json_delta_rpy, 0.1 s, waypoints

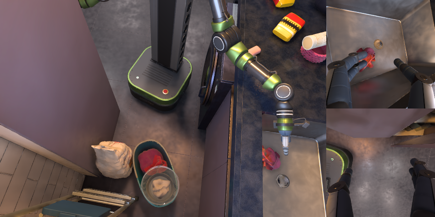R 338 -497 681, 14 -6 -99, 40 -91 11, 126, tips 0 -75 146, 12 74 147, -12 74 147. L 460 874 965, 32 55 -78, 91 6 41, 60, tips 0 39 146, 12 -38 146, -12 -38 147. Camera 948 514 1920, -36 -18 -92, -49 87 2

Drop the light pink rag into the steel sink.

{"right": {"position": {"x": -0.1, "y": -0.1, "z": -0.1}, "rotation": {"roll": 0.1, "pitch": -0.1, "yaw": 0.0}}, "left": {"position": {"x": -31.6, "y": -54.1, "z": 86.4}, "thumb": {"thumb_x": 0.0, "thumb_y": -0.7, "thumb_z": -0.5}, "index": {"index_x": 0.0, "index_y": -0.7, "index_z": 0.6}, "middle": {"middle_x": 0.0, "middle_y": 0.1, "middle_z": -0.5}}}
